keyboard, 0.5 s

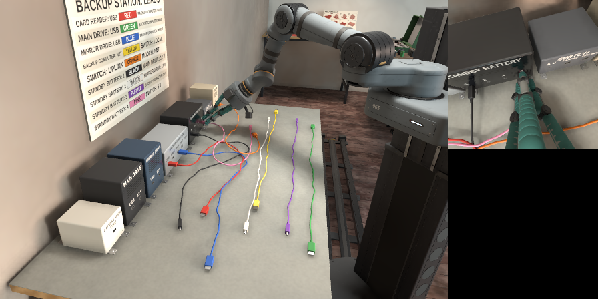R -64 503 1267, -72 67 18, -12 -37 92, 13. Base. Camera 552, 1 45 89, 100 -1 0

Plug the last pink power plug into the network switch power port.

> z11
